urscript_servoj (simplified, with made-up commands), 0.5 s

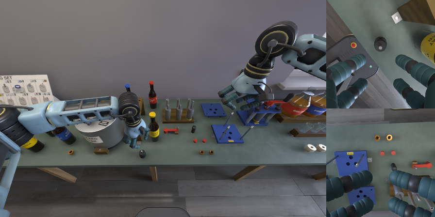R joints 118 61 -98 107 -72 101 139, 436 -261 1071, 0 0 -100, 2 100 0, 16, tips 18 -16 109, 19 17 109, -19 16 109, -19 -16 109. L joints 86 41 -94 114 -95 86 40, 409 113 888, -1 1 -100, 83 -56 -1, 36, tips 18 26 131, 19 -26 131, -19 -26 131, -19 26 131. Torso joints 667. Base. Head 0 45. Camera 135 -1 1369, 70 0 -71, 0 -100 0
right: servoj([2.0529, 1.0580, -1.7115, 1.8717, -1.2593, 1.7640, 2.4233])
right: rq_move(217)
right: set_thumb([0.018, -0.016, 0.109])
right: set_index([0.019, 0.017, 0.109])
right: set_middle([-0.019, 0.016, 0.109])
right: set_ring([-0.019, -0.016, 0.109])
left: servoj([1.5003, 0.7136, -1.6403, 1.9935, -1.6663, 1.4962, 0.6906])
left: rq_move(172)
left: set_thumb([0.018, 0.026, 0.131])
left: set_index([0.019, -0.026, 0.131])
left: set_middle([-0.019, -0.026, 0.131])
left: set_ring([-0.019, 0.026, 0.131])
set_torso([0.667])
set_base([0.000, 0.000, 0.0000])
set_head([-0.0010, 0.7861])

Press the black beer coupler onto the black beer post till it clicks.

right: servoj([2.0522, 1.0588, -1.7120, 1.8728, -1.2598, 1.7631, 2.4234])
right: rq_move(216)
right: set_ring([-0.019, -0.016, 0.108])
left: servoj([1.3728, 0.6751, -1.7623, 1.9075, -1.8286, 1.3335, 0.6828])
left: set_index([0.019, -0.026, 0.130])
